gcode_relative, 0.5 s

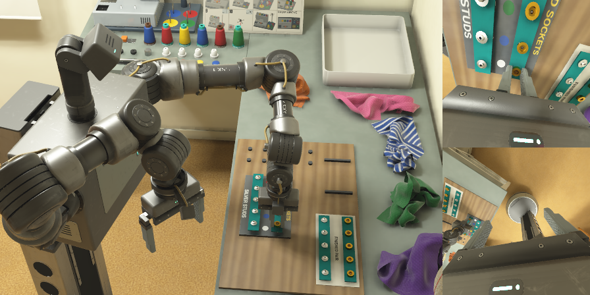R 372 -212 456, 0 0 -100, -50 -86 0, 110. L 468 234 46, 0 0 -100, 97 24 0, 18. Base. Camera 790 -994 1452, -28 70 -66, 94 35 -3

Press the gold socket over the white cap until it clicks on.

T2 G91 G1 X0.2 Y0.1 Z8.5 A0.0 B0.0 C0.0 S33.3
